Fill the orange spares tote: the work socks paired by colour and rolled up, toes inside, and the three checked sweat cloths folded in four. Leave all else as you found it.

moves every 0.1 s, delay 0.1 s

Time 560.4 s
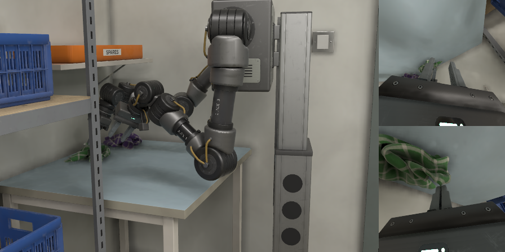C510 R397590671457590491544512411002e487553695 L433572615443574536419457461036e515578560

Re487484524
Re487482525
Re488480525
Re488478525
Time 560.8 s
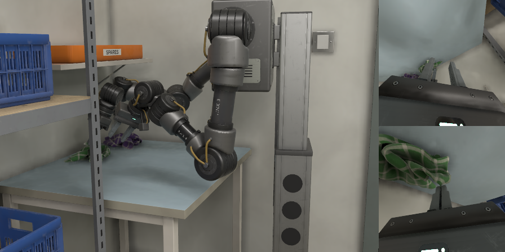C510 R397590671457590491544512411002e482547704 L433572614443574536419457461036e515579560

R500500500e488478523
Re488476522
Re489475520
Re489474518
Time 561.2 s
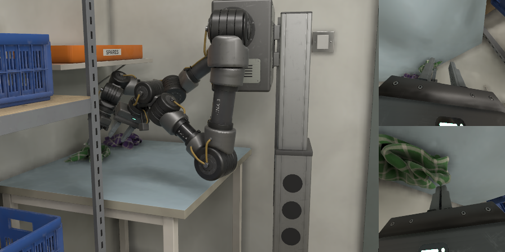C510 R397590671457590491544511411002e478538713 L433572615443574536419457461036e515578560

R504495499500499501500e493480518 L502500500
R509489498501497503500e500490516 L503499500
R517482496502494506500e507499516 L505499500501499499500
R522476494503493508500e510502517 L507498500502499499500
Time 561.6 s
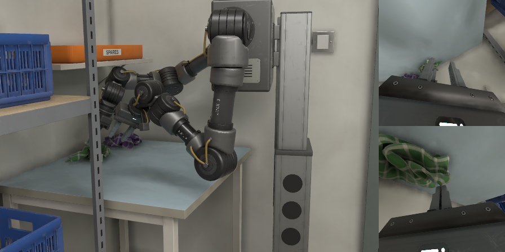C510 R399589670456589490545513411002e476533718 L434572615443574535419457461036e515579559

R525465491503492510500e506494520 L510497500502498499500
R504497500500500501500 L502498498499500501500
R503496499500500501500
hold
